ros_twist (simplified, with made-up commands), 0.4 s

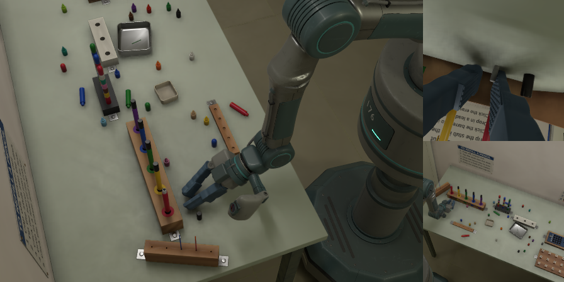R 665 87 21, 82 8 -56, -9 100 0, 16. Base. Camera 755 701 1217, -13 -54 -83, -97 24 -1

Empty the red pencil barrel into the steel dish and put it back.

twist: {linear: {x: -0.001, y: 0.009, z: 0.028}, angular: {x: 0.00, y: 0.00, z: 0.00}}
gripper: {position: 0.016}
cmd_vel: {linear: {x: 0.000, y: 0.000}, angular: {z: 0.000}}
